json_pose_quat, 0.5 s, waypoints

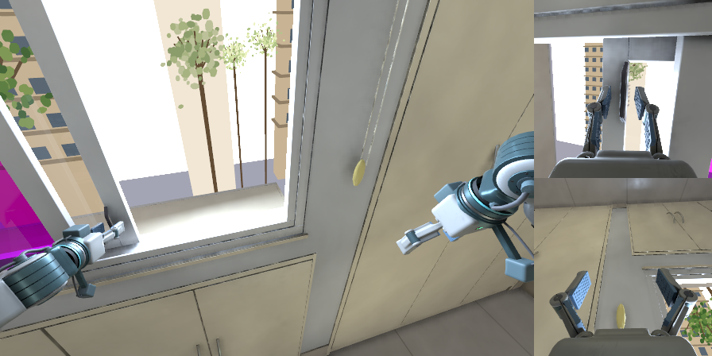R 360 -405 1244, 33 0 -95, 0 100 0, 96. L 678 221 1152, 90 -20 -39, 21 98 -1, 37. Base. Head -17 34. Camera 131 -27 1607, 80 -24 -56, -28 -96 0
{"right": {"position": [0.360, -0.405, 1.244], "rotation": [0.166, 0.000, 0.986, 0.001], "gripper": 0.096}, "left": {"position": [0.678, 0.221, 1.152], "rotation": [0.549, 0.086, 0.829, -0.063], "gripper": 0.037}, "base": [0.000, 0.000, 0.000], "head": [-0.289, 0.585]}

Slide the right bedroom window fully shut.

{"left": {"rotation": [0.549, 0.091, 0.829, -0.062], "gripper": 0.000}}
